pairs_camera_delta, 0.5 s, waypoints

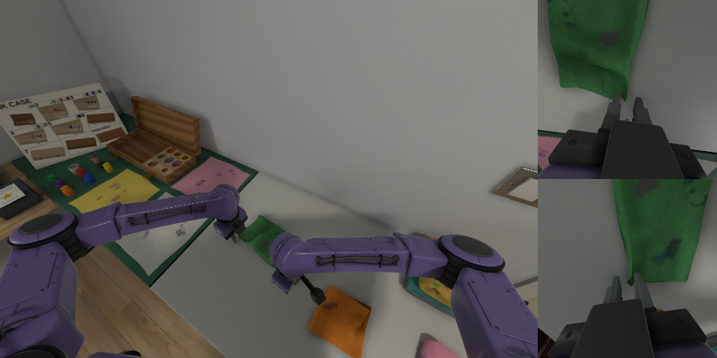R 59 296 586, 5 64 76, 62 -62 48, 24. L -111 193 686, 5 65 76, -62 61 -48, 24. Base. Head 6 46. Camera 1456, 0 -70 -72

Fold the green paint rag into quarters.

R: position x=+2 y=-16 z=-16 | L: position x=+1 y=-19 z=-26 rotation rx=+0.0 ry=-0.4 rz=-0.3 | base forward=+0 left=+0 turn_left=+0.0
